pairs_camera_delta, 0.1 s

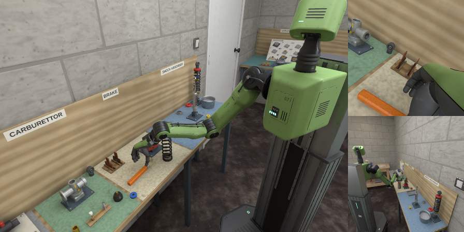R -168 231 1023, -5 94 33, -88 -20 43, 52, tips 15 13 125, 21 80 125, 4 81 125, -12 81 122. Base. Camera 768, -3 -88 -48

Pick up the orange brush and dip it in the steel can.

position x=+3 y=+28 z=+17 rotation rx=-0.5 ry=-1.3 rz=-0.2 grip=-8 thumb thumb_x=+0 thumb_y=+4 thumb_z=+0 index index_x=+0 index_y=-4 index_z=+0 middle middle_x=+0 middle_y=-4 middle_z=+0 ring ring_x=+0 ring_y=-4 ring_z=+0 | base forward=+0 left=+0 turn_left=+0.0
